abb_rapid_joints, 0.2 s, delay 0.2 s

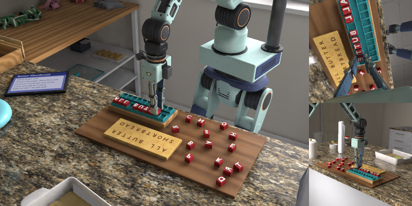R joints 5 27 10 109 -7 44 86, 492 19 79, 0 -1 -100, -98 -22 0, 23. Torso joints 417. Base. Camera 1244 753 785, -59 -59 -55, -70 72 -2
MoveAbsJ [5.3,27.3,9.7,109.0,-7.0,44.1,85.9], vmax, fine, tool0;
g_MoveTo 23.2;
Set_torso [417.2];
Set_base [0.0,0.0,0.0];

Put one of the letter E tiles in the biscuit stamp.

MoveAbsJ [4.9,28.6,9.4,109.4,-7.3,42.3,86.2], vmax, fine, tool0;
g_MoveTo 17.4;
Set_base [-0.2,0.1,0.0];
